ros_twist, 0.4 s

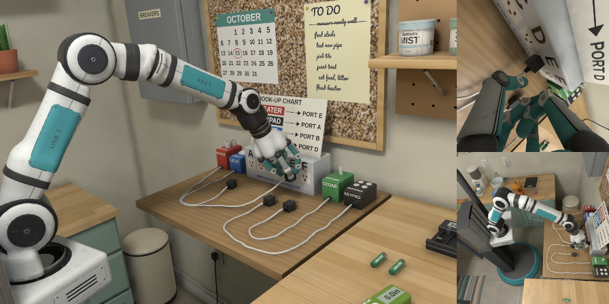R 671 -294 88, 36 -27 -89, -22 -96 20, 29, tips 0 -27 145, -20 7 93, 12 17 146, -12 16 147, 13 4 122. Camera -285 -790 522, 77 56 -32, 56 -82 -10

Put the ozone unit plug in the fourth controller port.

twist: {linear: {x: -0.187, y: -0.031, z: -0.017}, angular: {x: 0.34, y: -0.04, z: -0.14}}
gripper: {position: 0.029}
thumb: {thumb_x: 0.000, thumb_y: 0.000, thumb_z: 0.000}
index: {index_x: 0.000, index_y: 0.000, index_z: 0.000}
middle: {middle_x: 0.000, middle_y: 0.000, middle_z: 0.000}
ring: {ring_x: 0.000, ring_y: 0.000, ring_z: 0.000}
little: {little_x: 0.000, little_y: 0.000, little_z: 0.000}
